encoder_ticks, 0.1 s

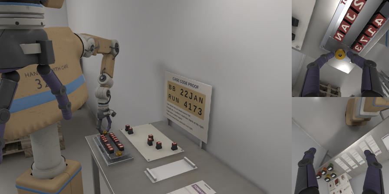R joints 160 36 -146 104 -77 48 46, 338 -371 481, 0 0 -100, 0 100 0, 126, tips 0 -74 146, 0 74 147. L joints -11 89 -76 125 -3 -36 168, 29 436 48, 0 0 -100, -24 -97 0, 32, tips 0 25 146, 0 -24 147. Torso joints 704. Base. Camera 580 -618 630, -26 92 -30, 96 28 0
3867,2457,391,3229,1177,2596,2575,126,0,-74,146,0,74,147,1917,3060,1186,3471,2010,1640,3955,32,0,25,146,0,-24,147,704,0,0,2048

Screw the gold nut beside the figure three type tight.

3867,2457,391,3229,1177,2596,2575,126,0,-74,146,0,74,147,1917,3060,1186,3469,2011,1642,3951,24,0,19,146,0,-18,147,704,0,0,2048
